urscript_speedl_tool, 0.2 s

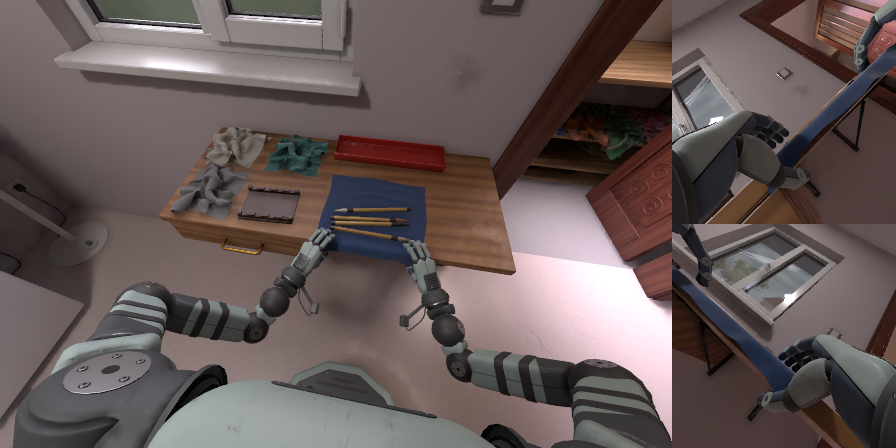R 193 620 327, -23 47 85, -11 -88 46, 51, tips 12 7 105, 18 71 106, 3 72 105, -11 72 102. L -22 615 356, 50 48 72, -28 88 -40, 52, tips 13 -7 105, 18 -71 105, 3 -71 105, -11 -72 102. Base. Head 10 55. Camera 1407, 0 82 57, 100 0 0

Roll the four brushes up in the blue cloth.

speedl(in_tool([0.002, 0.017, 0.002, 0.00, 0.00, 0.00]), a=5) # right
rq_move(92) # right
set_thumb([0.000, 0.000, 0.000]) # right
set_index([0.000, 0.000, 0.000]) # right
set_middle([0.000, 0.000, 0.000]) # right
set_ring([0.000, 0.000, 0.000]) # right
speedl(in_tool([-0.007, -0.023, 0.009, 0.00, 0.00, 0.00]), a=5) # left
rq_move(92) # left
set_thumb([0.000, 0.000, 0.000]) # left
set_index([0.000, 0.000, 0.000]) # left
set_middle([0.000, 0.000, 0.000]) # left
set_ring([0.000, 0.000, 0.000]) # left
set_base([0.000, 0.000, 0.00])
set_head([0.00, 0.00])
